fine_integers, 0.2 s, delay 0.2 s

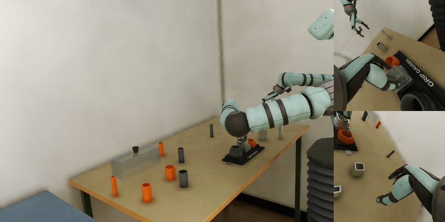R 496 -288 148, 0 0 -100, 89 46 0, 37, tips 12 5 105, 13 73 105, 5 36 62. L 492 62 74, 1 -1 -100, 0 100 -1, 23, tips 14 -15 104, 13 -62 105, 5 -38 53. Base. Camera -72 1208 507, 66 -72 -20, -75 -66 -8
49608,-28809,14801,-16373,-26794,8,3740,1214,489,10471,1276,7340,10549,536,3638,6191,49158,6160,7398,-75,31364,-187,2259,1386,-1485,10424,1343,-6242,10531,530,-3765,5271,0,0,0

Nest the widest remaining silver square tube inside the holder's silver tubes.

49621,-28833,14790,-16372,-26795,-2,3778,1210,501,10472,1281,7405,10546,538,3659,6172,49206,6120,6262,-195,31237,-189,707,1488,-2695,10220,1448,-5039,10300,531,-3717,5301,-2,-2,0
